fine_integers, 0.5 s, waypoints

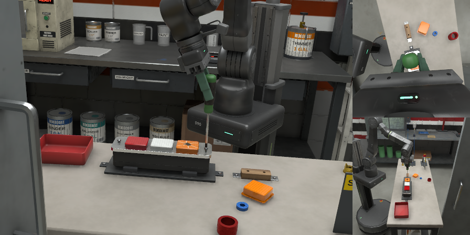R 464 152 232, -18 36 -92, 90 44 -1, 32. Base. Camera 1318 695 546, -75 -56 -36, -62 79 5
46384,15219,23241,-14710,-23485,-2991,3242,0,0,0

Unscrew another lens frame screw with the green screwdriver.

46473,15310,23096,-4873,-26968,-906,0,-1,3,-2
